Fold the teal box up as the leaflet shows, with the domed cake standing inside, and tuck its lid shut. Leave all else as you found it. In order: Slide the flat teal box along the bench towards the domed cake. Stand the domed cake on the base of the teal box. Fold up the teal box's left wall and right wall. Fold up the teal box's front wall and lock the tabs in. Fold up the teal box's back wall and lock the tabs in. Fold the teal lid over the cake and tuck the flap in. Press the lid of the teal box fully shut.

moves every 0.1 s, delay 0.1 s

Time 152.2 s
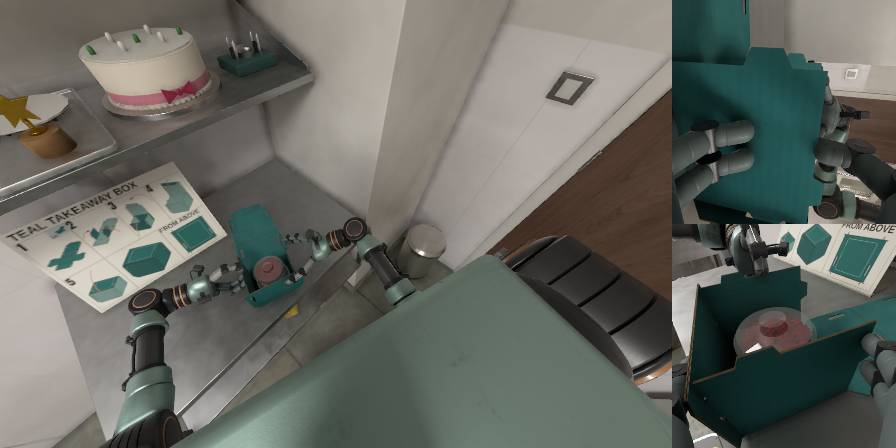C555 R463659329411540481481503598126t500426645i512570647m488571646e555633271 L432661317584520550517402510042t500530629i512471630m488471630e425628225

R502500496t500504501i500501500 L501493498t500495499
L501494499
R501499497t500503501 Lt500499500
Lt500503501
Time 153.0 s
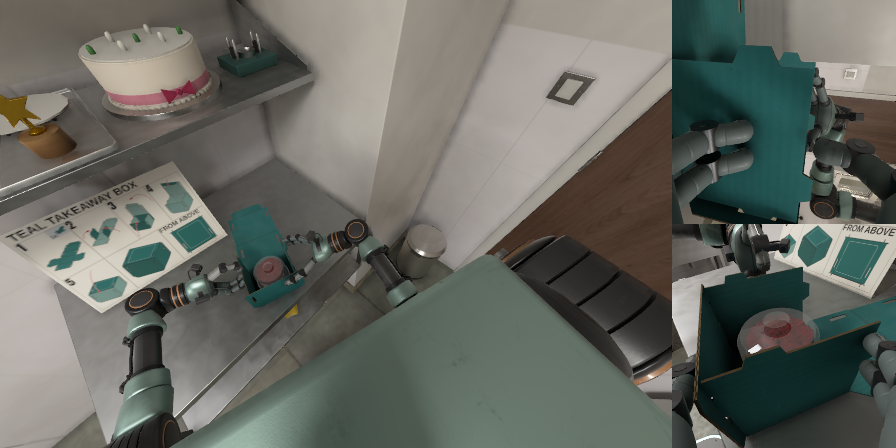C555 R463659328409538481480501598125t500429646i512571647m488571646e556633270 L432659316584520550517402511045t500531630i512469631m488469631e426628223

R501500499511497512500 L481491493495499509500t500505505i500495505
R500500498513497511500t500500499 L486491498493498513500
R500501498515498507500 L490491502492499514500
R500502497516499502500 L492492503491499515500
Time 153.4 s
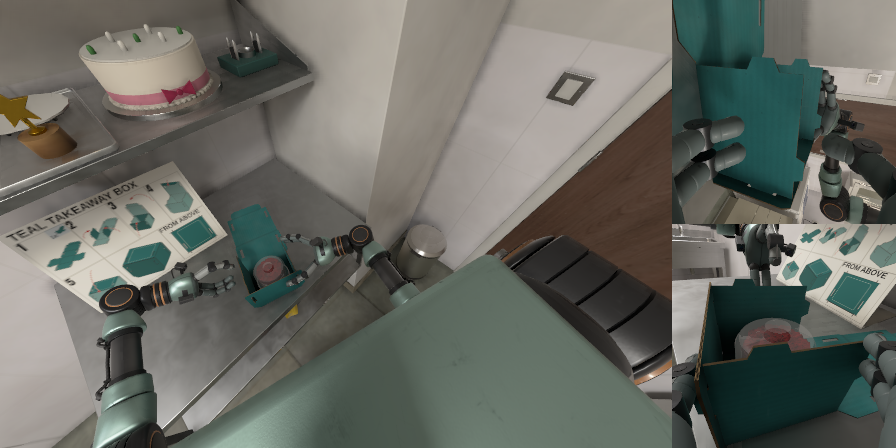C555 R463659328405525483478481596125t500429646i512571646m488571646e559633270 L424656314579537548531407519058t500538637i512462637m488463637e422628220

R499503497515500495500 L493492505491498515500
R498503498512501490500t500499500 L494494506491498515500
R499506498507502493500 L492495508491497515500
R500509498 L490499511492496514500
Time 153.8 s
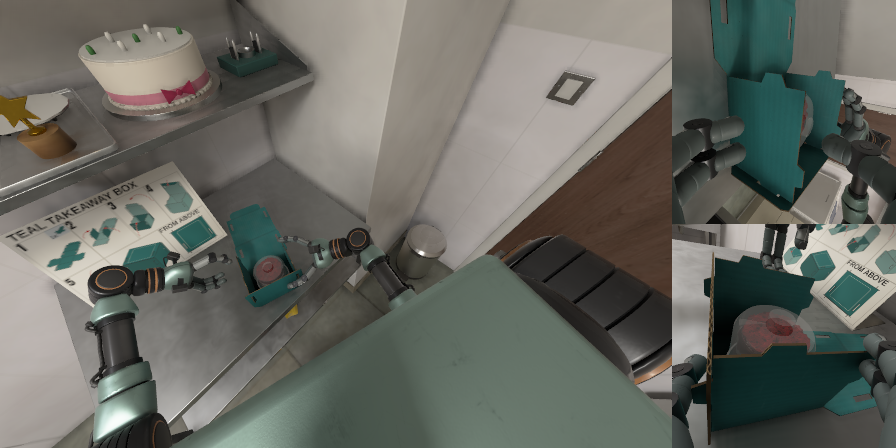C555 R463661327407535489476464590126t500428645i512571647m488571646e557633265 L420654316567560543550420533058t500538636i512462637m488463638e422627223

R501507499 L487507521494493510500
R502504500i500497501 L484516530496491506500
R503503501497499502500 L482522535498489503500
R505503502495499504500i500494502 L482525535500488500500
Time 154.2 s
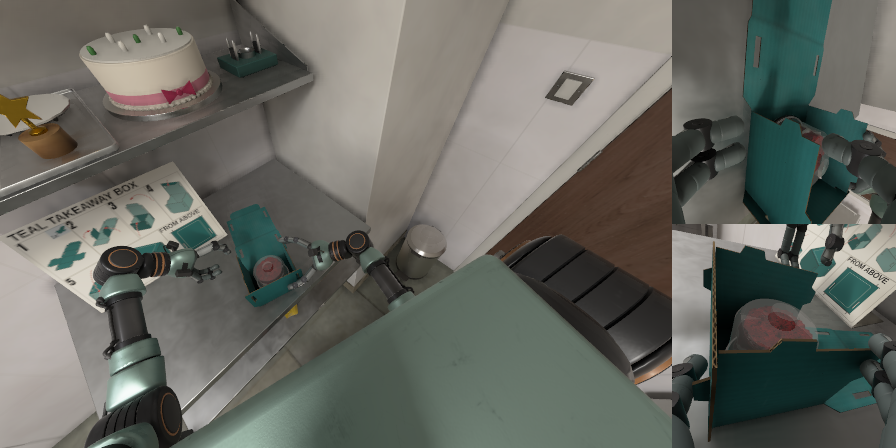C555 R463662327407535490477462590126t500428645i512575645m488571646e557633265 L413658327554572544555430546058t500538636i512462637m488463638e423625233

R506503502494500506500i500493502 L487525533501489499500
R507504503494500506500 L492525531501489500500
R507504503494500505500i500493502 L499523527501489500500
R506504502495500504500i500492503 L506520521501491500500
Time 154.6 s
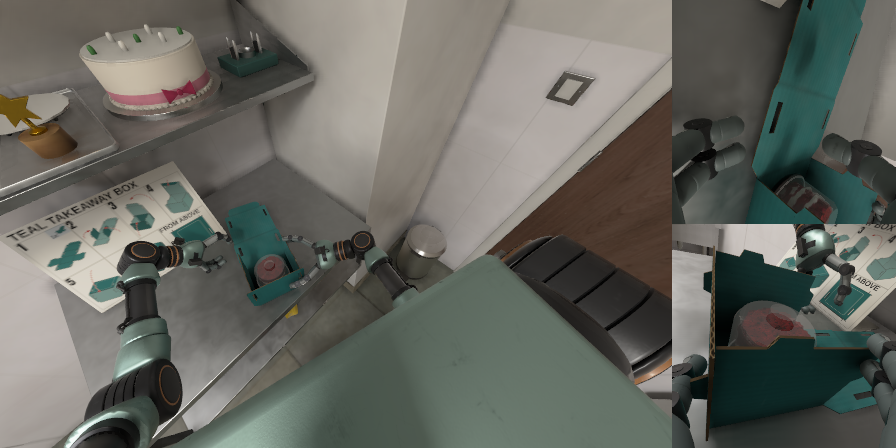C555 R465662329404525488479465591126t500428645i512573645m488571646e560633267 L407670341547571553546430554058t500538636i512462637m488463638e422619243

R504504501496500502500 L505513511
R502503499i500492503 L502503503500498501500
Ri500491503
hold
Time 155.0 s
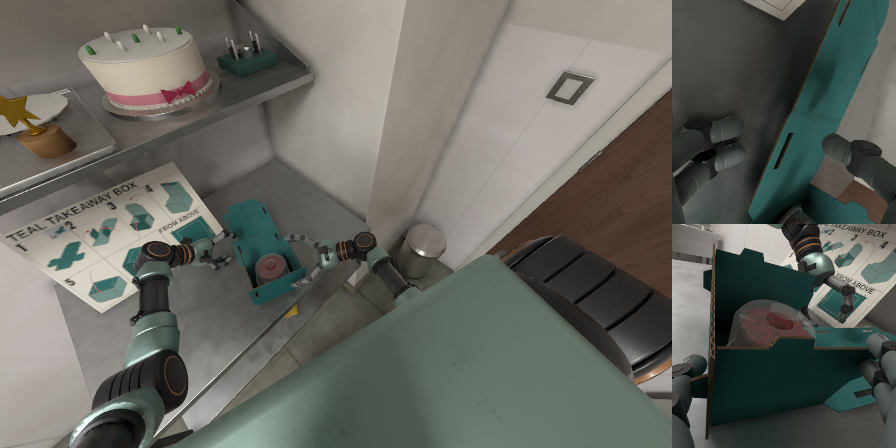C555 R465662329403521488481466592126t500428645i512573646m488571646e560633268 L408674346543571556543430557058t500538636i512462637m488463638e423618246

Rt500501501i500490504
hold
L505499504
Rt500502501i500490503 L513499510
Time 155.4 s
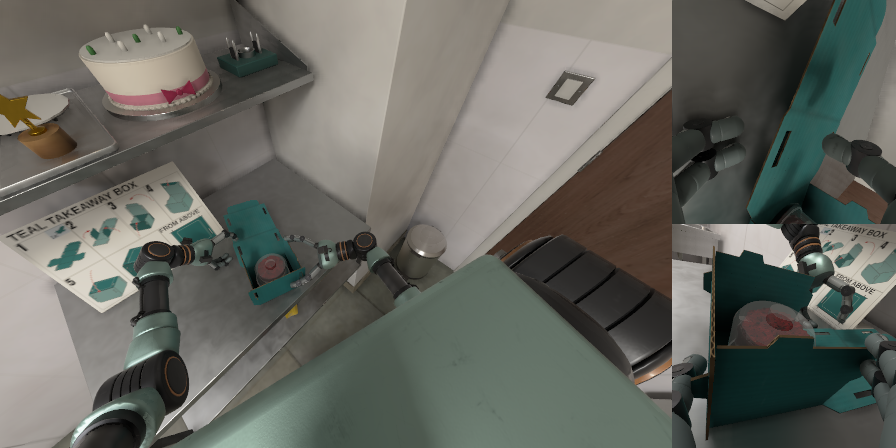C555 R465662329403521488481466592126t500427645i512572646m488571646e561633269 L409674346542571556543430557058t500538636i512462637m488463638e424618246

Ri500489503 L518499515501499500500
L520500517
R500504499 L516497512503501501500
R499503498498500497500 L509491503509505502500
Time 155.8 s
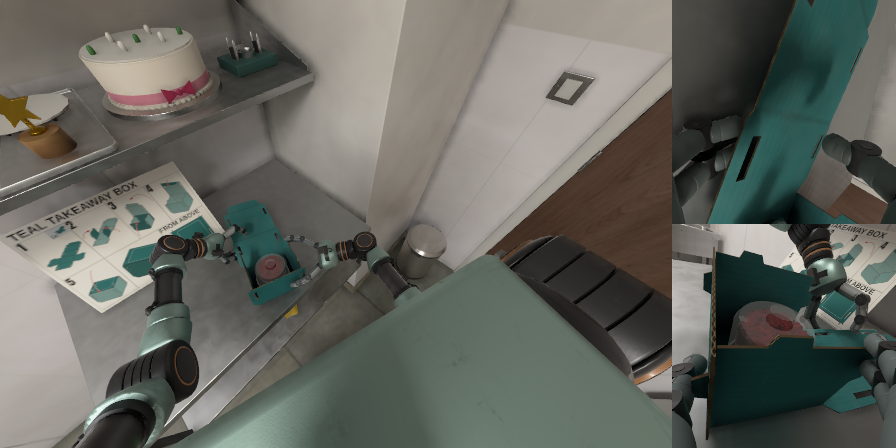C555 R465662329403521488481466592126t500428646i512572647m488571646e560633268 L416674353542570557543429556058t500538636i512462637m488463638e427617250

R497503497500500494500 L503488496514508503500
R495503495501500493500t500503500i500488502 L501486494516509503500
R494503495501500493500 L502485494516510503500
R495503496501500493500 L503485493514510504500m500502499
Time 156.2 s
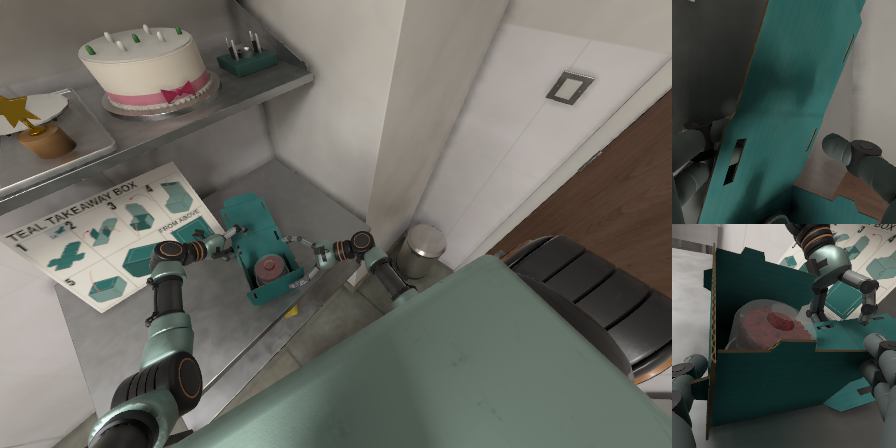C555 R464662328405528489479464591125t500429646i512571646m488571646e559633267 L418669352546560565552422535058t500538636i512462637m488462638e429620246

R496503496500500493500i500489503m500499501 L505484492514511505500
R497503496500500494500 L507483490514511505500m500503499
R498503497t500501501 L508484488513511504500m500503499
L508483487513511505500m500503499
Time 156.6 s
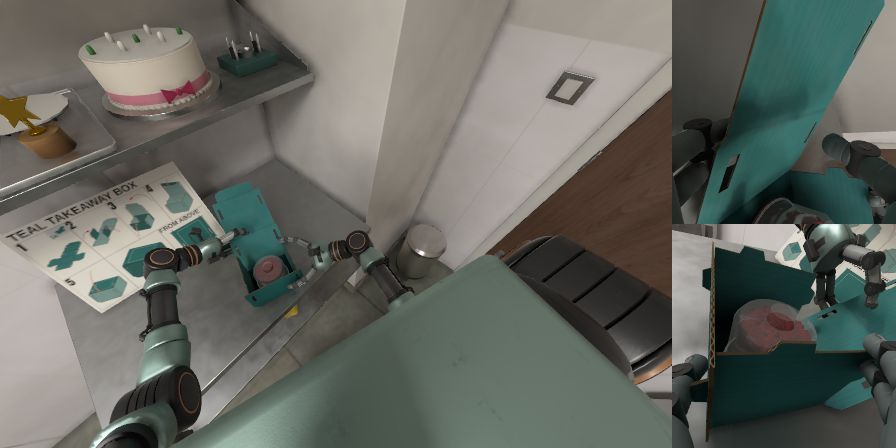C555 R462662327407535491477461589125t500429645i512571646m488571646e557633264 L420662348553550569562422510058t500538636i512462637m488462637e429623240

Ri500490504 L509484486514511506500m500503499
Rm500498501 L511485485514511506500
L512487484513510507500m500503500
L514489482513508507500
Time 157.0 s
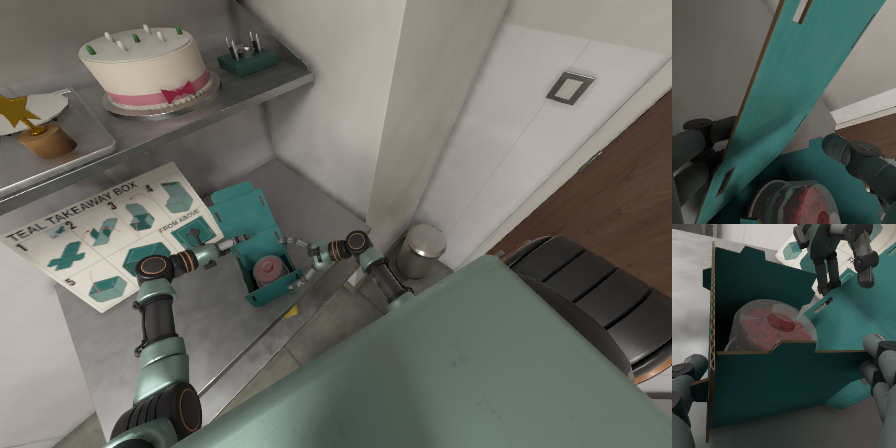C555 R462662327407535491477461589125t500428646i512571647m488571647e557633264 L425655342560541569569429483058t500538636i512462637m488463637e430626234

L515490481513506506500
L514493480510505505500
Rm500498500 L512495482507503504500
L510497486504501502500
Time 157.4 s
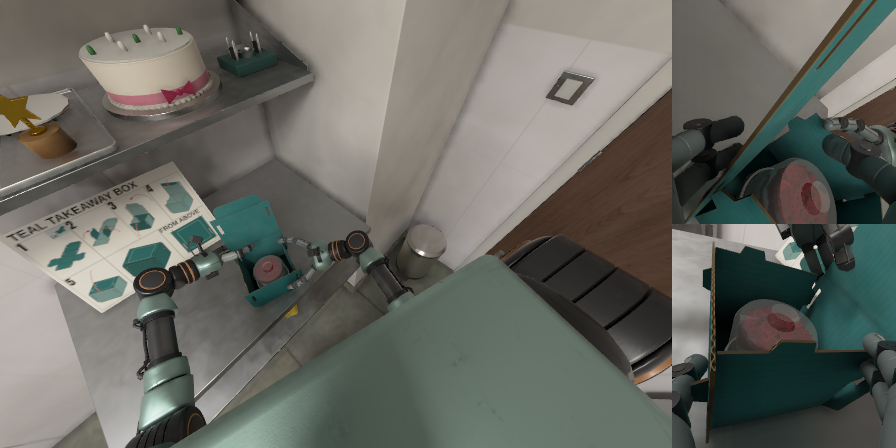C555 R462662327407535491477461589125t500429646i512571647m488571647e556633264 L431652334562536570573441466057t500538636i512462637m488464637e435630226

L507498492
Rt500501501
L501500499m500502500
hold
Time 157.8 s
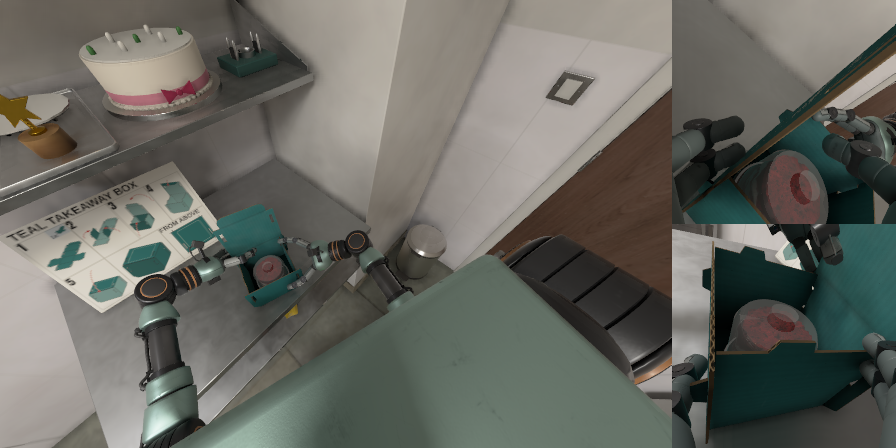C555 R462662327407535491477461589126t500428646i512571647m488571646e556633264 L434651332561535571574443464058t500538636i512462637m488463637e438631222

Rm500498501 L500500499500500500500
Rt500502500
L501500499
Ri500489502 L494498497498500499500m500503500
R499503498 L482496494495500497500
Ri500490502 L474492491491500495500
L471489489488500492500
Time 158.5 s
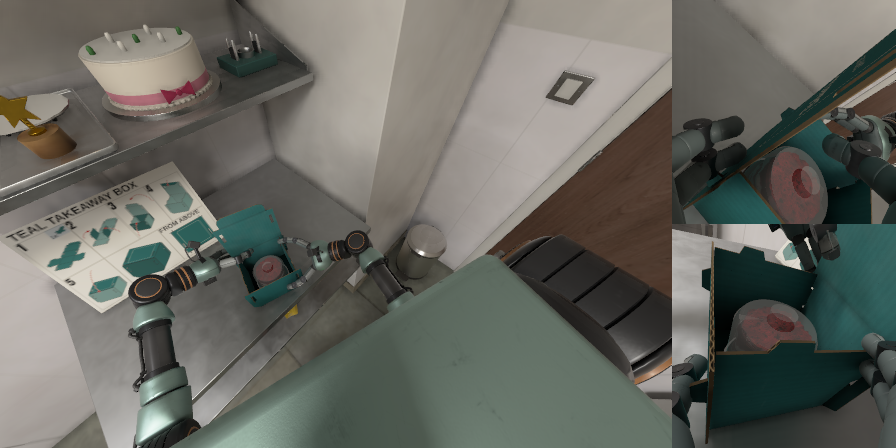C555 R462662327407535491477461589125t500428645i512570647m488571646e556633264 L430650330562536569573440466057t500538636i512462637m488464638e434631221

R500500497m500498501 L475486490486500491500m500499500
R501495496 L479485491485500491500m500498500
R508493499 L483484492485500491500
R518495504i500495502 L487483493485500491500
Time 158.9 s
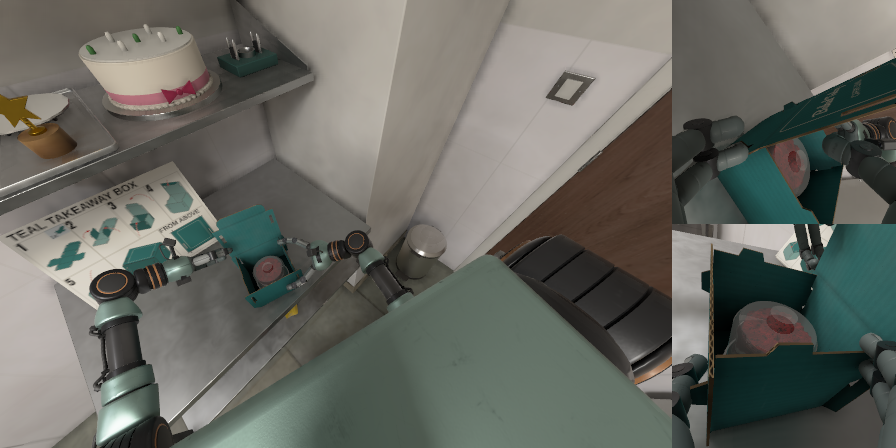C555 R462661326407536491476462590123t500429645i512567647m488570647e557633263 L419645326568541562563425480057t500538636i512462637m488464638e422627222

R527498509t500500501i500499501m500501500 L492482495485501491500
R532499512499499500500t500499500i500504499 L494481497485501490500
R526498513496497500500i500507498m500501499 L495481499485500491500
R512497511491493500500i500507498 L496481499485500491500
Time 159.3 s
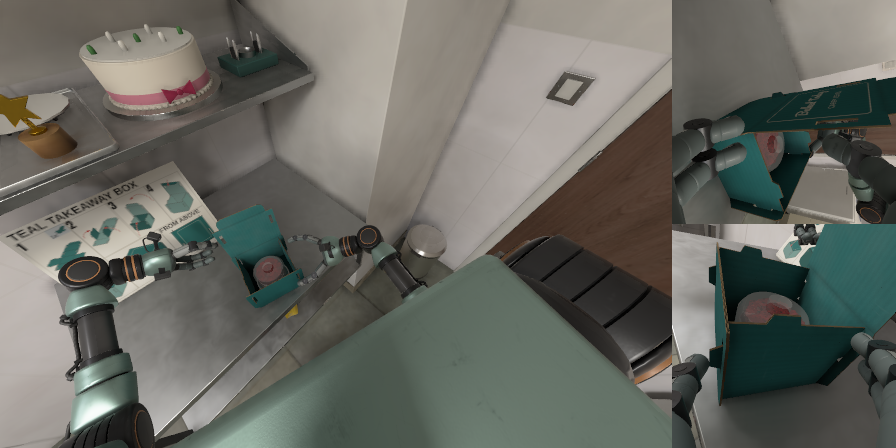C555 R472660330407536489475464590121t500429646i512563649m488570647e567632268 L415638323574543552551414498058t500538636i512462637m488463637e415623227

R500497509488491500500i500505499 L496481498485500490500
R495496508487490500500i500503499 L495481498485500490500
R493496506487490500500 L496485498488501493500
R493496505488490499500
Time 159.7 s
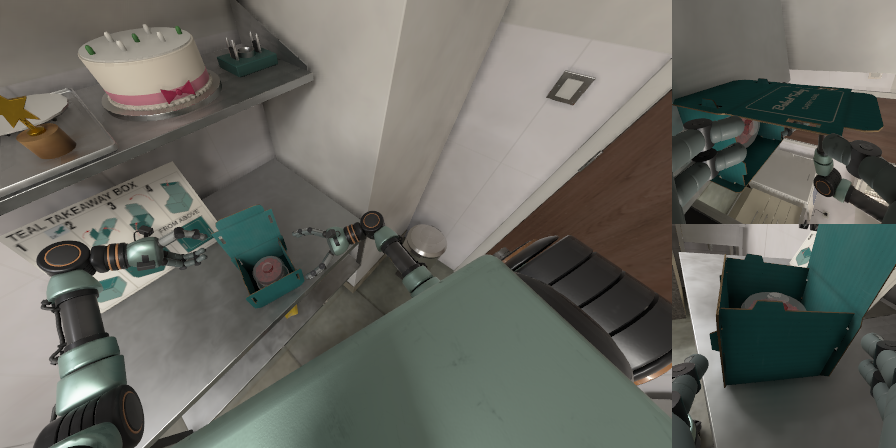C555 R474659334410534472464479591125t500428646i512570647m488570646e565631281 L413629322581542542538409518058t500538636i512462637m488463637e410618233

R494496505488490499500 L501498499499500499500
R494496506488490499500
R495497505490493500500
R497498502496497500500
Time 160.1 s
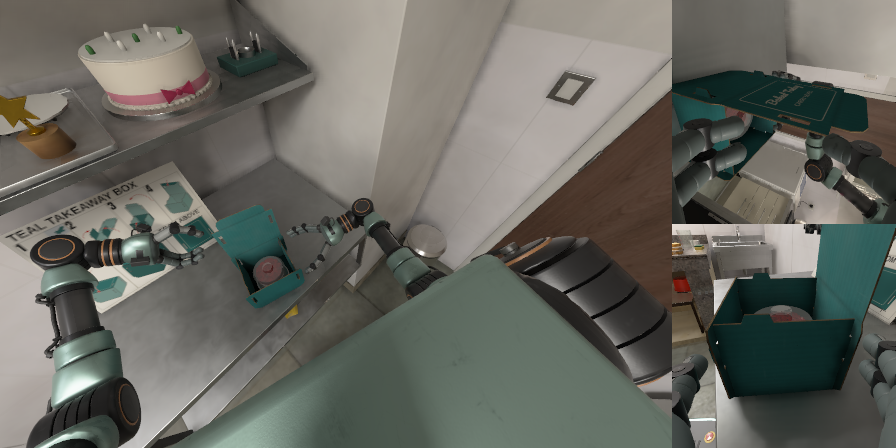C555 R471658337416528453450496587125t500428646i512571647m488570646e555629293 L412628322582541539535409523058t500538636i512462637m488463637e409617235

hold
hold
R501499498500500500500
hold
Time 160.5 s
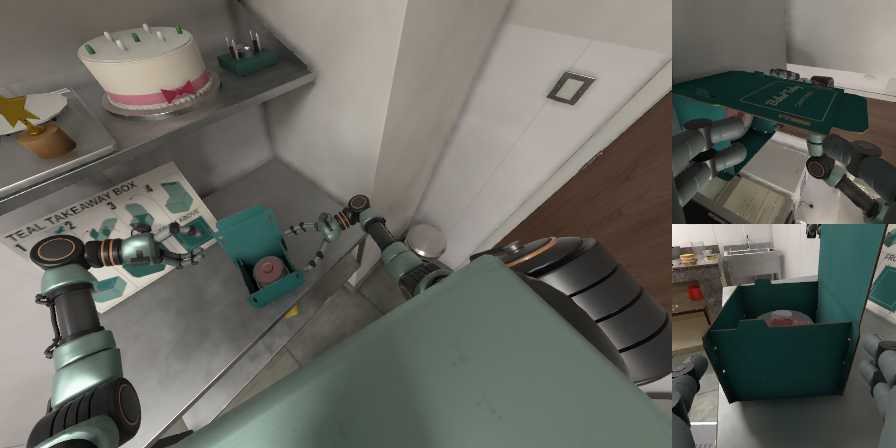C555 R470657337417526450448500585125t500428646i512571647m488570646e553628295 L412628322582541539535409523058t500538636i512462637m488463637e410617234

Rm500501500
Rt500495498i500505498m500506498
Rt500485492i500516493m500516493
R501499499t500476485i500526487m500525487
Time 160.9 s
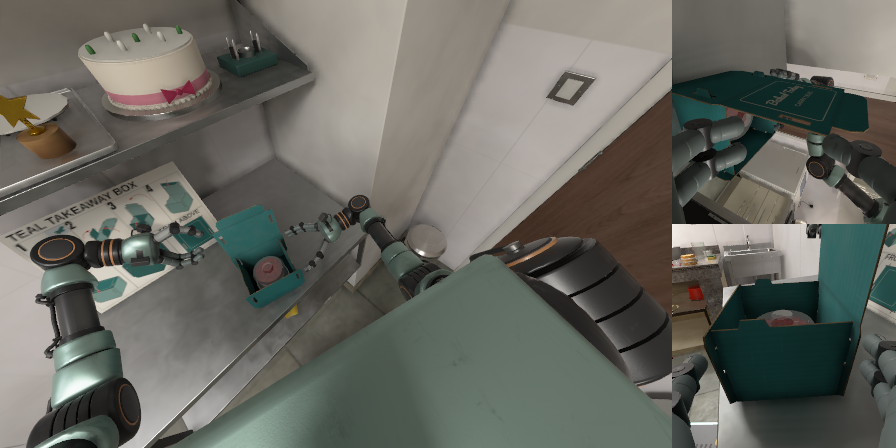C555 R470657337418526450448500585126t500427645i512571646m488572646e552628295 L412628322582541539535409523058t500538636i512462637m488463637e410617234

Rt500476483i500526485m500525485
Rt500483487i500517488m500517488
hold
Rt500497497
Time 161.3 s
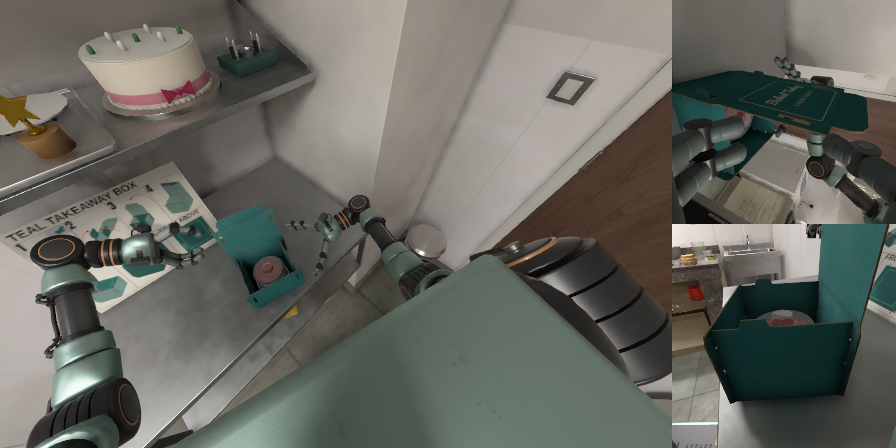C555 R470657337418526450448500585126t500401628i512599632m488599632e552628295 L412628322582541539535409523058t500538636i512462637m488463637e409617235

hold
R499499498t500504503i500496502m500495503 Lt500498497i500505494m500504494
R493499495500499500500t500512510i500487508m500487508 L504497500498500499500t500495493i500505493m500505493
R485499490500498500500t500512510i500487508m500487508 L507494500496500498500i500505495
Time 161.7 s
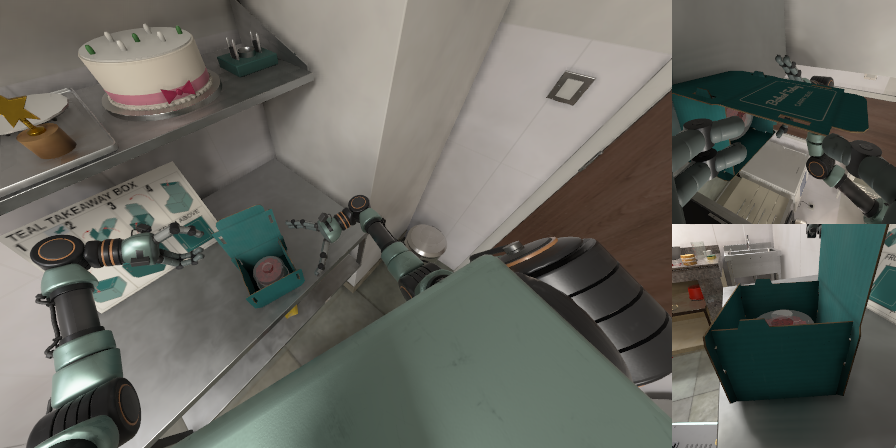C555 R470657337418526450448500585126t500399626i512601630m488600630e552628295 L412628322582541539535409523056t500538636i512464636m488464636e409617234

R481499488500498500500t500511509i500488508m500488508 L508493501495499497500i500503498m500502498
R482499488t500511508i500490507m500488508 L507494501495499497500t500499499
R490498493t500511508i500488508m500488508 L507494500495500497500t500499500m500501500
R498499497t500511507i500488507m500488506 L508493500496500497500t500501503i500501499m500502499
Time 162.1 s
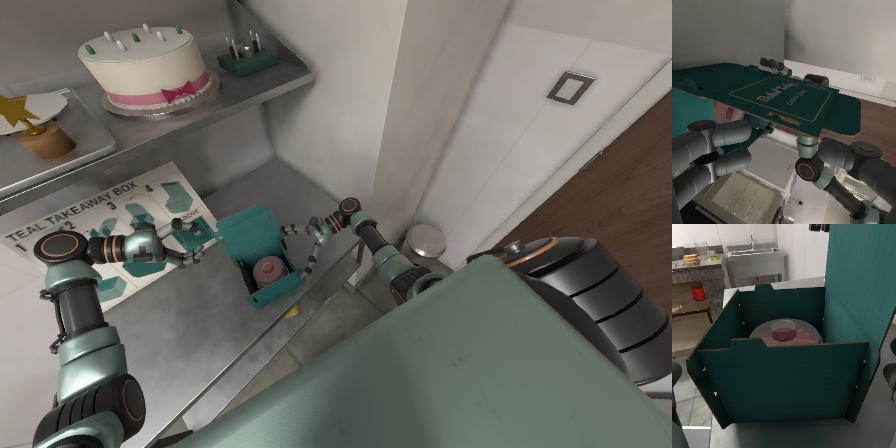C555 R463657332419526448446500584126t500413638i512586639m488585640e547628293 L415626323584540537531409529047t500533629i512469631m488469631e411617236

R502499499t500506503i500487505m500501499 L508494501496499497500t500497502i500504499m500505499
R503499500t500497497i500492502 L507494501496499497500t500500501i500501500m500501500
Rt500504501i500497501m500494502 L506495500496500497500t500496498i500503500m500503500
Rt500513505i500495502m500487505 L506495500497500498500t500500498i500498500m500498500
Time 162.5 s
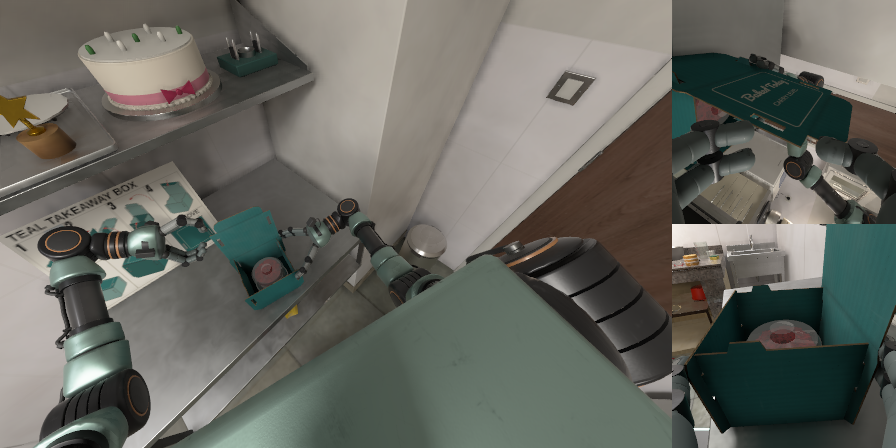C555 R463657332419526448446500584126t500419642i512575645m488581643e546629292 L418623324585539535526410535043t500532631i512471630m488472630e412617238

R500499499t500520508i500492504m500483507 L505496500497499498500i500498500m500498500
Rt500516506i500489504m500488505 L504496500
Rt500519507i500484506m500483506 L503498499499500499500
Ri500483506 L501499499
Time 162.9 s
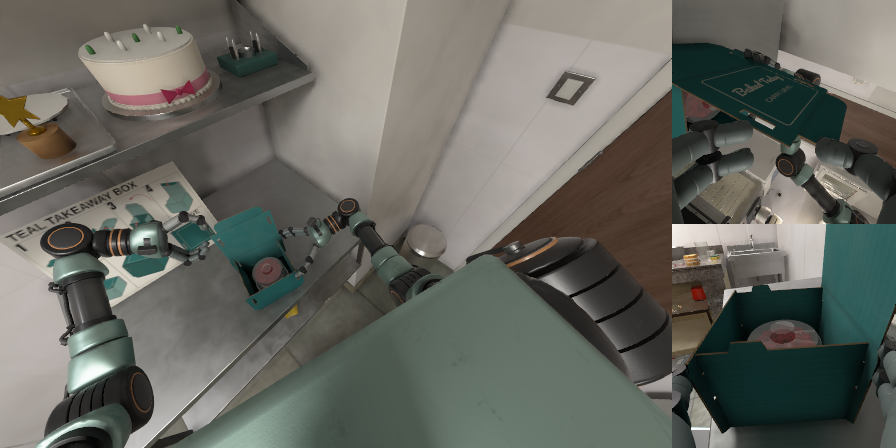C555 R463657332419526448446500584126t500423644i512576645m488576645e547628293 L420622324586538534523411540044t500531629i512470630m488470630e413617239

hold
Rm500484505
hold
hold
L506499504498499499500
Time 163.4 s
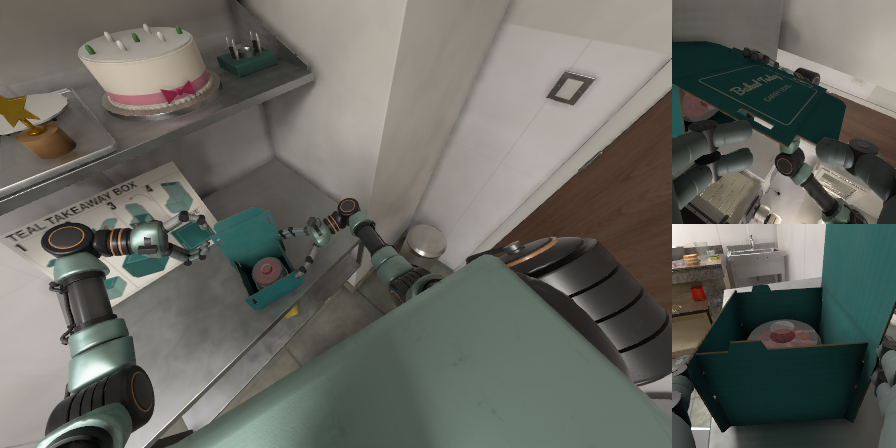C555 R463657332419526448446500584126t500422644i512575646m488575645e547628293 L420622324586537534523411540044t500532629i512470630m488470630e413617239

L511499508497497498500
L514499509499498501500
L514499507503500504500
L510499502509500506500
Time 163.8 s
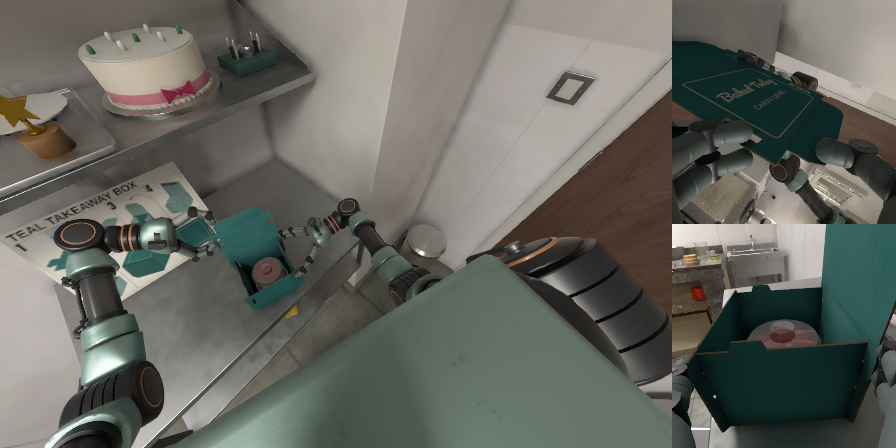C555 R463657332419526448446500584126t500422644i512575646m488575645e547628293 L425622328585538535522412542044t500532629i512470630m488470630e416617241

L506499497513500508500
L504498495515500509500
L503498495516501509500
L503499495516501509500
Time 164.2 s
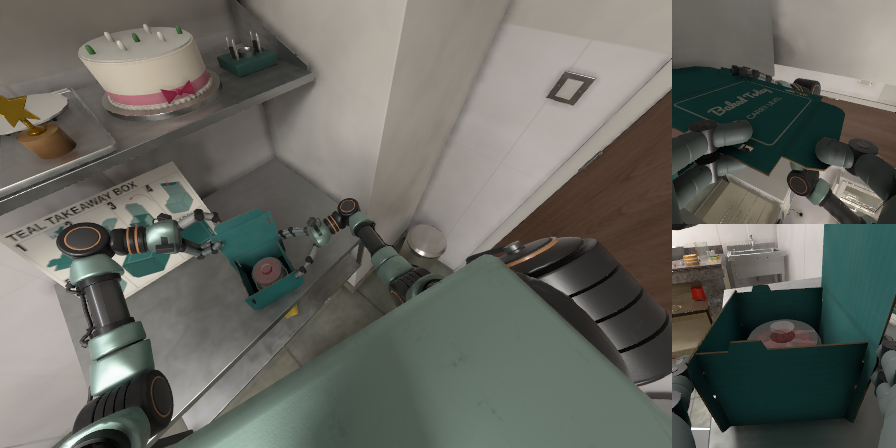C555 R463657332419526448446500584126t500422644i512575646m488575645e547628293 L427622327581541543533409525044t500532629i512470630m488470630e419621238

L503500494516501510500
L504500493516502511500
L504501493516503511500
L504503493515504511500m500499501
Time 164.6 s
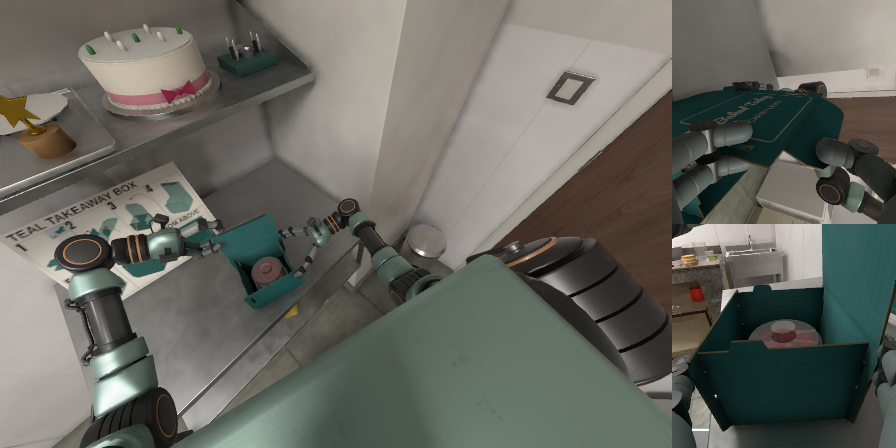C555 R462657332418526448447500585126t500423644i512576645m488576645e547629293 L428622325575543551548412503044t500532629i512470630m488470630e422624232

L505504492514504512500
L505506492513504513500m500497501
L505508491511505513500t500499501
L505510491509506514500m500496501
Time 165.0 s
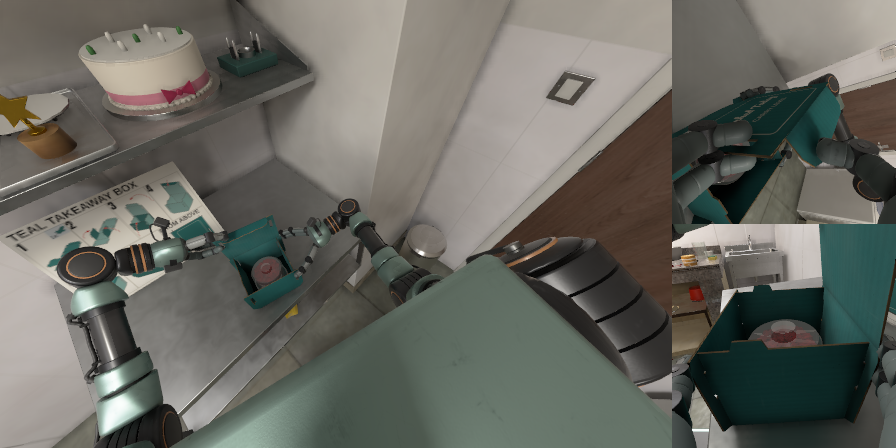C555 R462657332418526449447500585126t500423644i512576645m488576645e547629293 L430624322569546556563424484044t500532629i512470630m488472630e425627226

L506510491506506514500m500496501
L506511491502506513500t500499500m500496501
L506510491500507512500
L506510490499507511500i500501500m500502500
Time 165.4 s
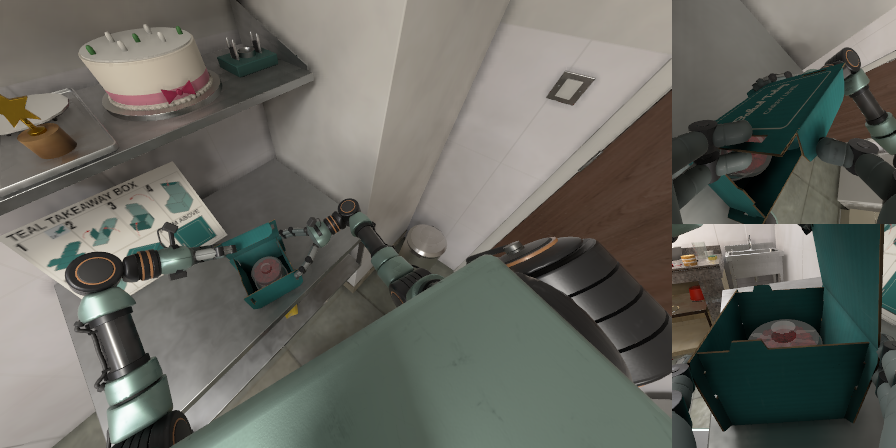C555 R463657332418526449447500585126t500423644i512576645m488576645e547629293 L432629319564556553575439474046t500532630i512470630m488468631e430629224

L506510490500507511500t500498499i500503499m500505498
L507510489503507512500
L508511489505506513500i500502500m500503499
L508511489507504513500t500497499
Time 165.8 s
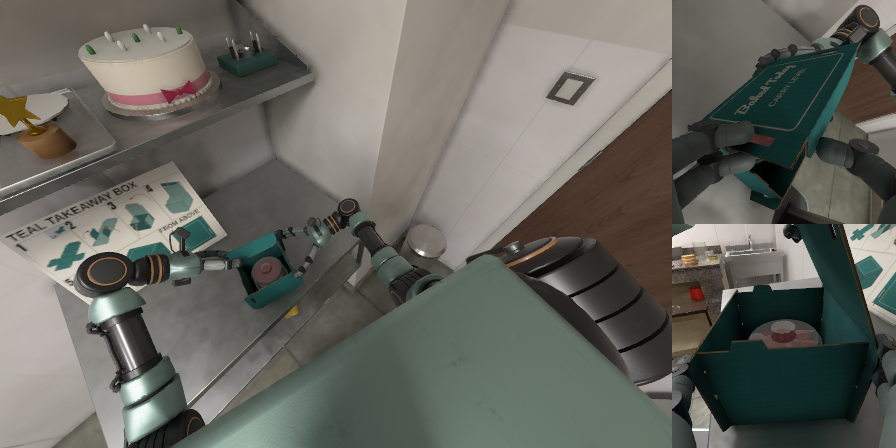C555 R463657332418526448447500585126t500423644i512576645m488576645e547629293 L435634314558566548581454464043t500532630i512471629m488472629e435630224

L508512490509503513500
L507513491511501511500
L507514491514500510500t500496499i500503501m500502500
Ri500484505m500482506 L507515492514500509500i500502501
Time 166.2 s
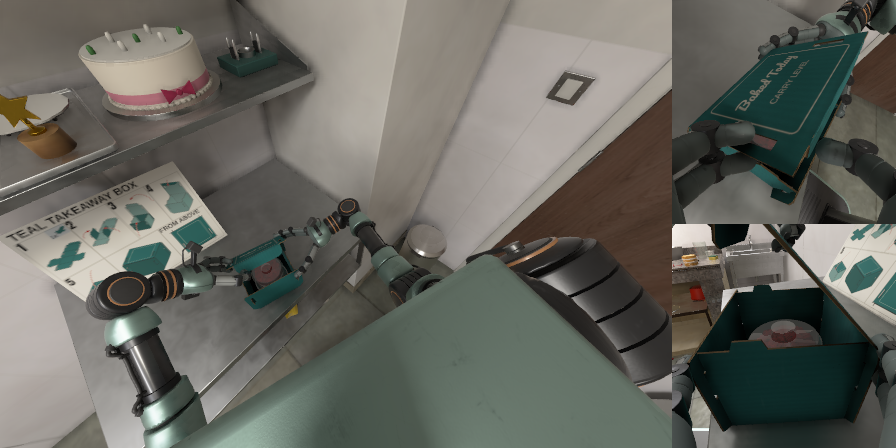C555 R463657332418526448446500584126t500423644i512576645m488576645e546629293 L437639310547568556587476457042t500532630i512472629m488473630e446633218

L506515493513500508500t500497499
L505516494513499508500t500498499i500501501m500500501
L504516495512498508500t500499500m500499501
L503510497507499505500i500500502
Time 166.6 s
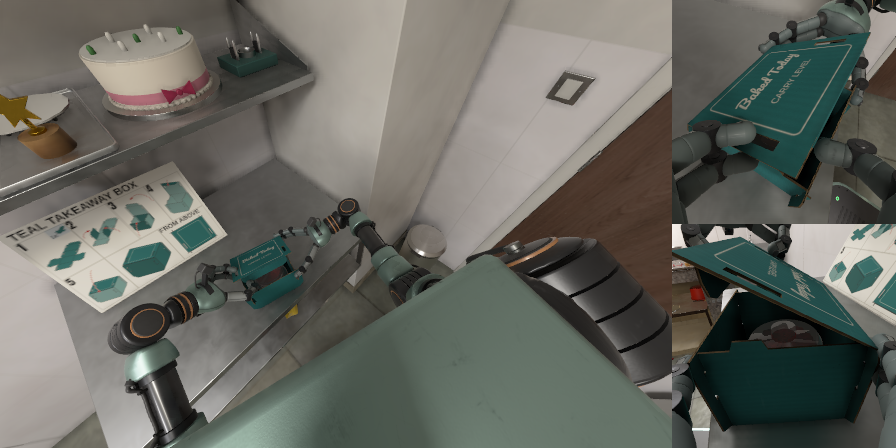C555 R463657333418526448446500584126t500423644i512576645m488576645e546628293 L439646307537562569589497455040t500531629i512473629m488474630e457633204

hold
Li500500501m500499500
hold
L501501501500499500500t500499500
L500504501501498501500t500499500
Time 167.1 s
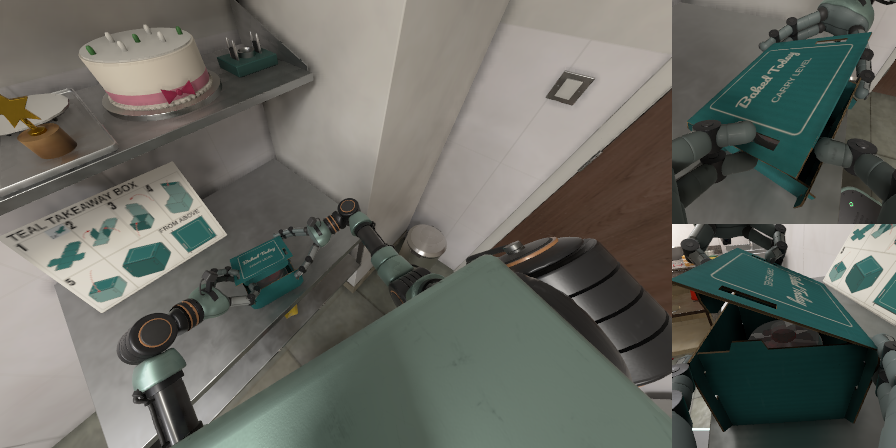C555 R463657333418526448446500584126t500423644i512576645m488576645e546629293 L439647307535560572589502455041t500531630i512472630m488473630e460633200

L500507501501496501500t500501500i500499500
L500509500501497501500t500502500i500497500m500498500
L501509499t500504500i500496501m500497500
L501508499t500503501i500495502m500496500
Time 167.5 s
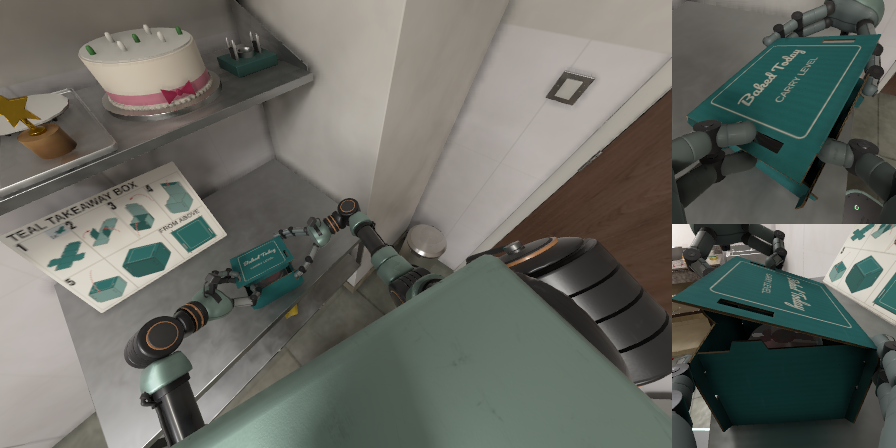C555 R462657333418526448446500584126t500423644i512576645m488576645e546629293 L439650307531560574591505458042t500532630i512473629m488473630e464632199

L500506499499500498500
L501504497497499496500i500495502
L502503496495499495500i500494502
L503502495495500494500i500495502
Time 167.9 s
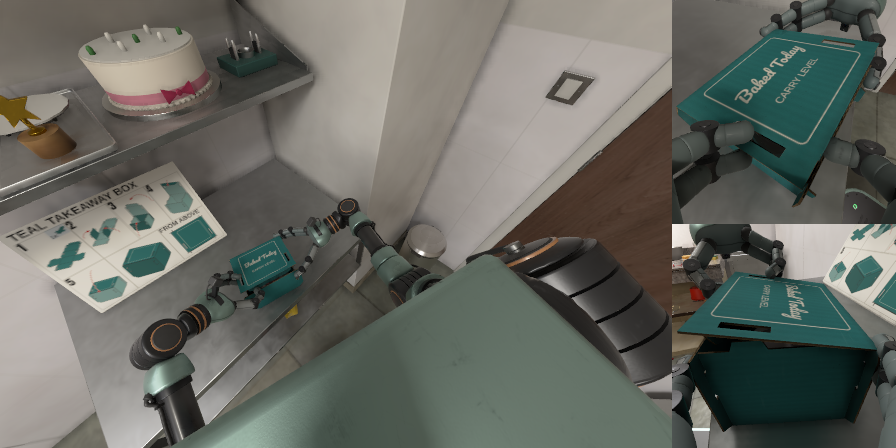C555 R462657333418526448446500584126t500423644i512576645m488576645e546629293 L440653306532560573591502458050t500537631i512470630m488469630e463632198

L502501493495500494500i500496502
L498499491t500499499
L493498488
L487497485i500499500
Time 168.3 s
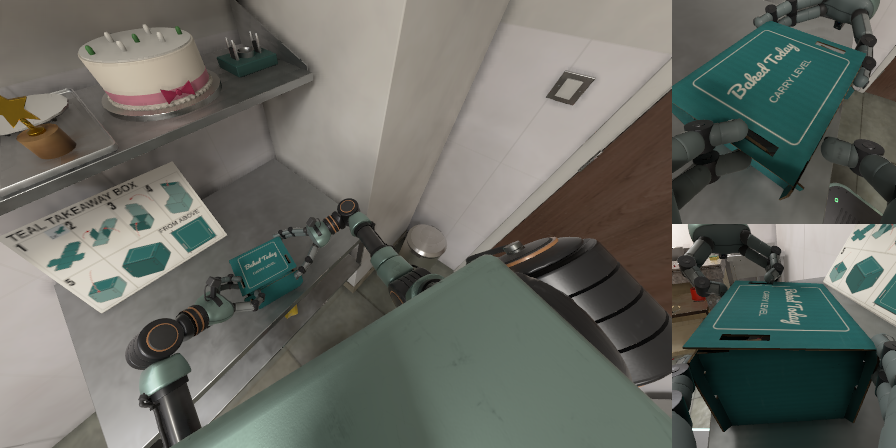C555 R462657332419526448446500584126t500423644i512576645m488576645e546629293 L441653304536562569591494458051t500536631i512466632m488469630e461632197

L485496485
L490497491t500499500i500501499m500499501
Li500502499
Li500502499
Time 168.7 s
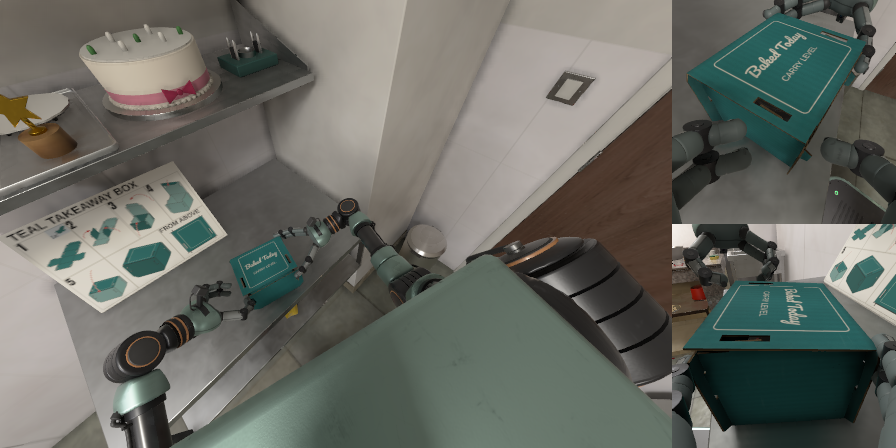C555 R463657333419526448446500584126t500423644i512576645m488576645e547628293 L436652299536562569591493458051t500535630i512466632m488469631e451632190

Lt500499500
Rt500514505i500488505m500486505 L500497500t500501503i500496506m500495506
Rt500504502i500496502m500495502 L497487501502504503500t500505510i500489515m500489515
Rt500499500i500501500m500501500 L495478504505508506500t500511515
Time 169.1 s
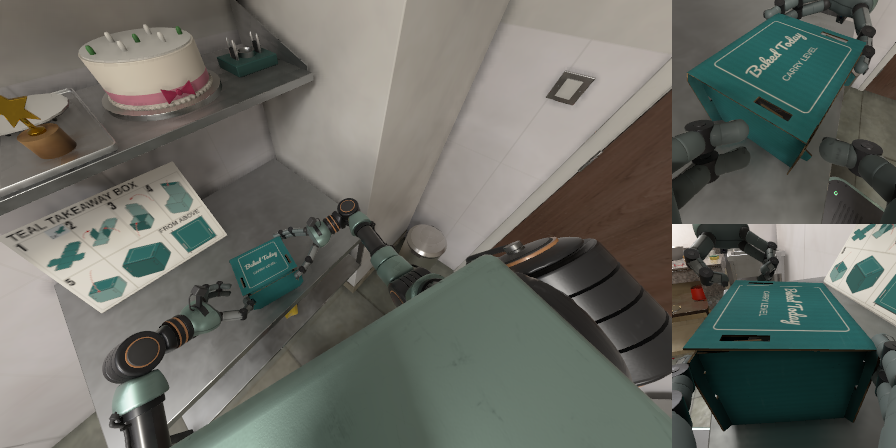C555 R462657332419526448446500584126t500423644i512576645m488576645e546628293 L435652299536562569591493459051t500535631i512466633m488467633e450632189

Rt500498499i500501499m500502499 L497479509508510507500i500495508
Rt500498498i500502498m500503498 L501485512509512508500i500499503m500498503
Rt500497497i500503497m500504497 L504490514509512508500i500500501
Rt500488491i500512491m500511492 L506494516509512508500
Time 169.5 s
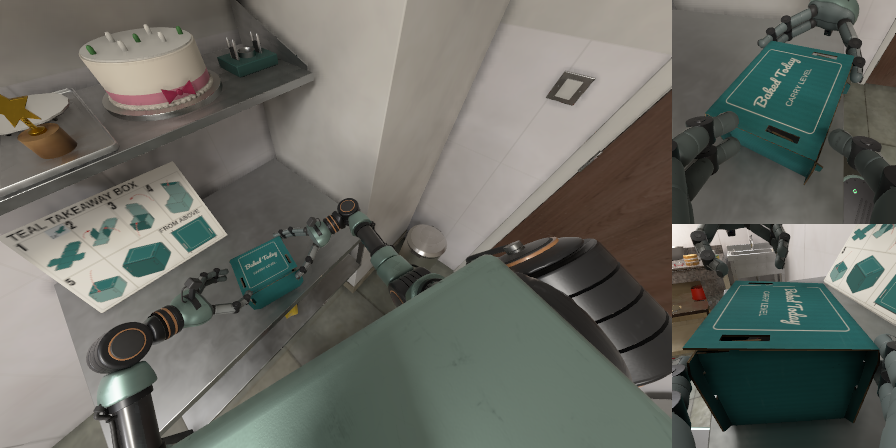C555 R463657332419526448446500584126t500420643i512579644m488579644e546628293 L434644302540560570584507446072t500546646i512456646m488456646e445633194

Rt500481486i500521487m500520487 L507497516508512508500
Rt500481485i500520487m500520487 L506498515508511508500
Rt500488490 L504504510506508506500
L502510505503504503500
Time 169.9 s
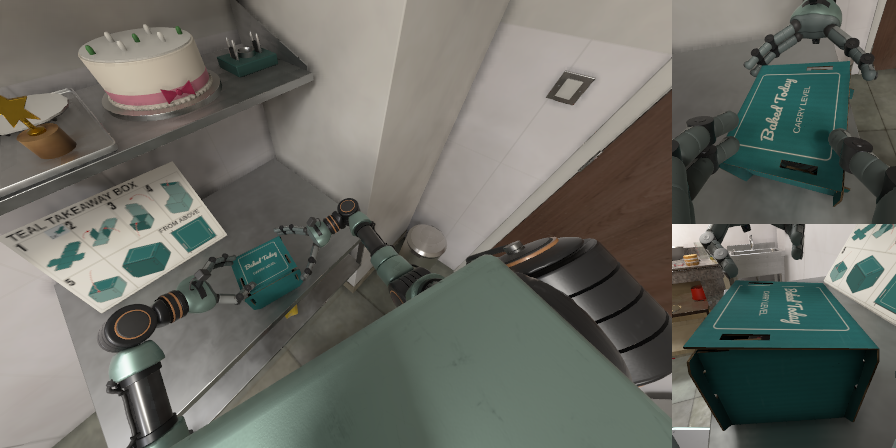C555 R463657332419526448446500584126t500403630i512597632m488597633e546628293 L437642309545556569571524434073t500545646i512456647m488455647e447634203

L501512501
L500511499
L500510499
L500508499500500501500
